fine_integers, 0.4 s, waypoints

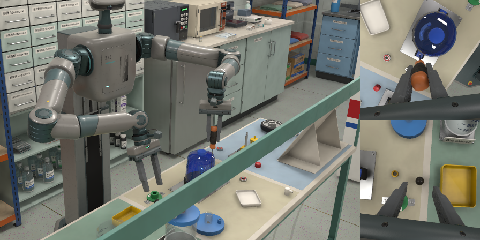R 588 -271 105, 34 -2 -94, -7 -100 0, 58. L 622 72 193, 0 0 -100, -80 -60 0, 29. Base. Camera 1623 -1442 1020, -57 73 -38, 78 63 3
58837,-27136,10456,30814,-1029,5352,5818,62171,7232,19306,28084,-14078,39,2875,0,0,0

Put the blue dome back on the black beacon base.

58875,-27130,10448,30817,-1030,5349,5818,62317,7295,18806,16213,-26851,-5,1908,1,4,-2
